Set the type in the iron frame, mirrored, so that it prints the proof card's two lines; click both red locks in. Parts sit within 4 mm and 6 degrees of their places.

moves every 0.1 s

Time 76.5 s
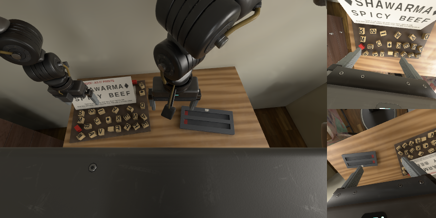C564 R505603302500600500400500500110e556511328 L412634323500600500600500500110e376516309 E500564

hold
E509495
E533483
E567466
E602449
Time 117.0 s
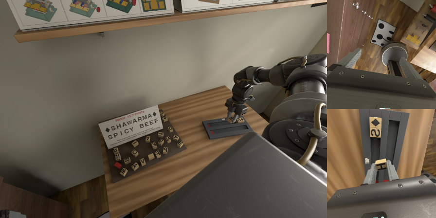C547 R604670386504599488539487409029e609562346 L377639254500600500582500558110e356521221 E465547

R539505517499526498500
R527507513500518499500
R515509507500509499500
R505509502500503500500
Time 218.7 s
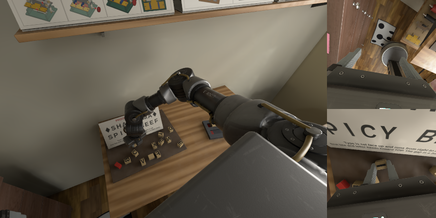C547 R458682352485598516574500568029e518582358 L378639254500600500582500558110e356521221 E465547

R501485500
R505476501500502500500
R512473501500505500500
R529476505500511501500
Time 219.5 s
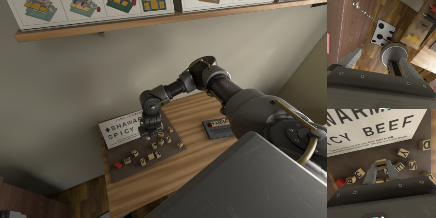C548 R482669356489597520592502540029e539574365 L378639254500600500582500558110e356521221 E465547

R569501511499527501500
R568500511499527501500
R570500512500527501500
R570500512500526502500e561490489
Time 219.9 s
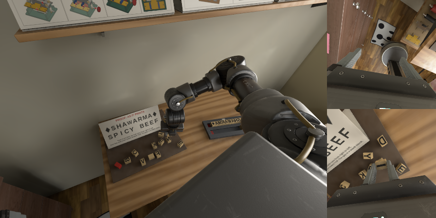C547 R511669361495597522600505502029e565573365 L378639254500600500582500558110e356521221 E465547

R570500512500527502500e562489485
R569500512500527502500
R569500512500527501500
R569500512501526501500
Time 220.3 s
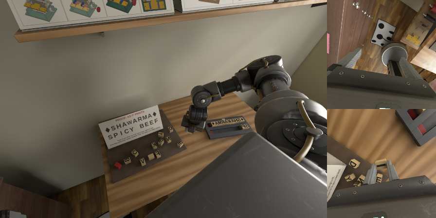C547 R539669366501597523593507465029e590569357 L378639254500600500582500558110e356521221 E465547

R569500512501526501500
R569500512501527501500
R569500512501527501500
R570500512502527501500
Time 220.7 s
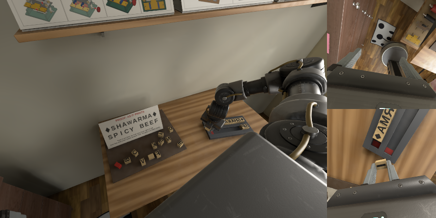C547 R567669371509597522573509433029e610564345 L378639254500600500582500558110e356521221 E465547

R569499512502527501500
R569499512502527501500
R568500512502526501500
R564501511502524501500
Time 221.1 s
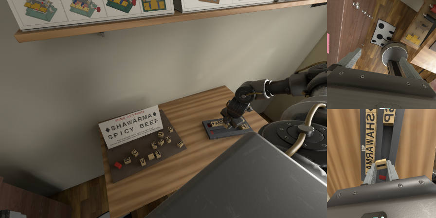C547 R595669376515597520543512411029e621559334 L378639254500600500582500558110e356521221 E465547

R556502509501522500500
R543503507501517500500
R531506506501512500500
R517508503501506500500
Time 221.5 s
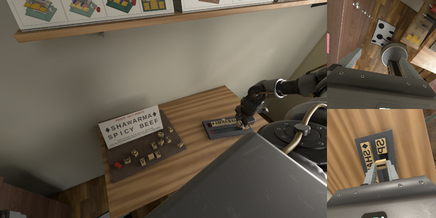C547 R613670379519597518521514403029e624558331 L377639254500600500582500558110e356521221 E465547

R506508501
R501505500
R499502500
hold
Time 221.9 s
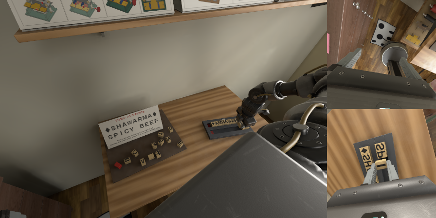C547 R616673379520596518517514403029e623559332 L378639254500600500582500558110e356521221 E465547

hold
hold
R500508500499501500500
R499514499
R500514496500500500500
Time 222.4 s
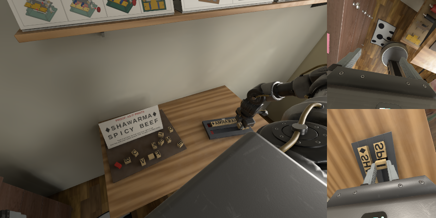C547 R616675379520597517517514402029e621561334 L378639254500600500582500558110e356521222 E465547

R501509495499500500500
R502507497494500499500
R503507501488500498500
R504506502489500498500e483508518
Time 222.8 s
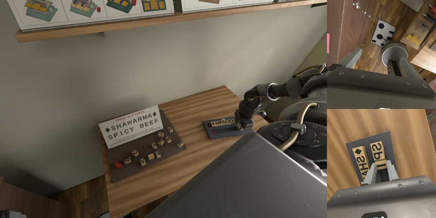C547 R616680379521597509517506402029e618563337 L378639254500600500582500558110e356521222 E465547

R503504501494500498500
R503500501
R502500499 L501499499
R501499499500500500500
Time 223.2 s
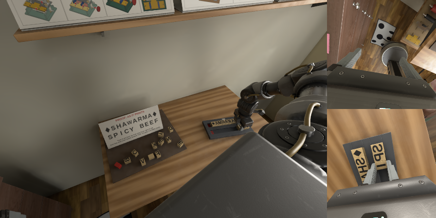C547 R617680379522597504517500401029e615564340 L378639254500600500582500558110e356521221 E465547

L500500500
hold
R501500500500500500510
R501499500500500500509
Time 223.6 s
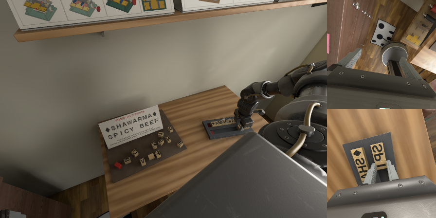C548 R617680379522597504517500401033e615564340 L378639254500600500582500558110e356521221 E465547

hold
hold
R499499501
R499494500
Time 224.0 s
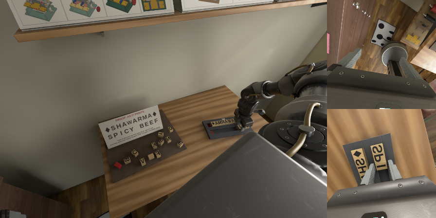C547 R617680379522597504517500401038e615564340 L378639254500600500582500558110e356521221 E465547

R499489500
R493483498500499500500
R484480495500498501500
R467483491500496501500
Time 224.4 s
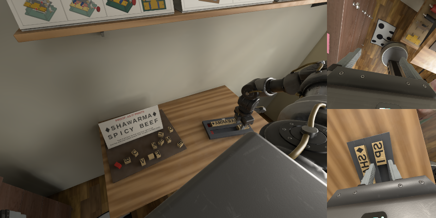C547 R614674378522598504518500402038e618561337 L377639254500600500582500558110e356521221 E465547

R450489487499493502500
R437495484499492502500
R433498483499491503500
R432500482499491503500
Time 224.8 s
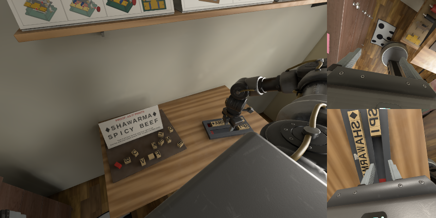C547 R591671372518598506529500404038e615562341 L378639254500600500582500558110e356521221 E465547

R433501482498491503500
R432501482498491503500e466509527
R432500482498491502500
R432499482499491502500
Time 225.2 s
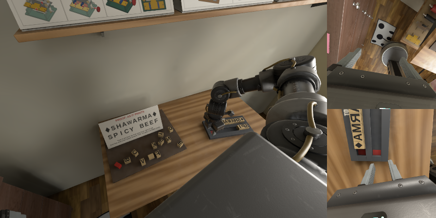C547 R564671365514599506541500409038e602566351 L377639254500600500582500558110e356521222 E465547

R431500482499491503500
R433500482498491503500
R433500482498491503500e443511522
R433500482498491502500e439509520
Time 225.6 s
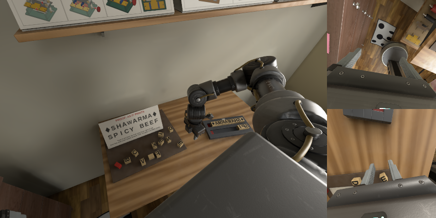C547 R536671357509599506552500415038e581571361 L378639254500600500582500558110e356521222 E465547

R433500482498491502500e438508516
R432500482498491502500
R432500482499491503500
R433499482498491503500e434501503
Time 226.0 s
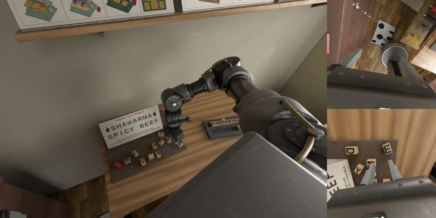C547 R509671350506600505563500422038e555575365 L378639254500600500582500558110e356521221 E465547

R434499482498491502500e433495500
R432499483498491502500e434497495
R433500482498492502500e438503489
R437501483498492502500e445504486
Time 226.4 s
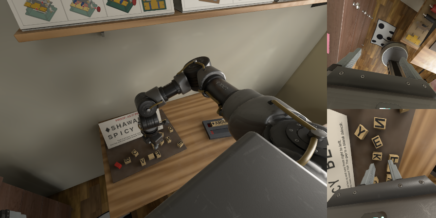C547 R481671343503600502572499430038e528574364 L378639254500600500582500558110e356521222 E465547

R443501484499492502500e450504484
R455504488499494502500e461505485
R467507491499495502500e471506487
R480509495
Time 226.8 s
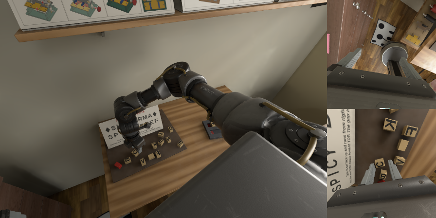C547 R463672338501600500577500437038e511576358 L378639254500600500582500558110e356521222 E465547

R492510498
R499508500
hold
hold
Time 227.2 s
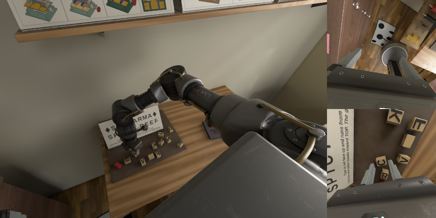C547 R459676337500600500579500438038e509578356 L378639254500600500582500558110e356521221 E465547

hold
hold
R500507500500499500500
R500514500
R500516499
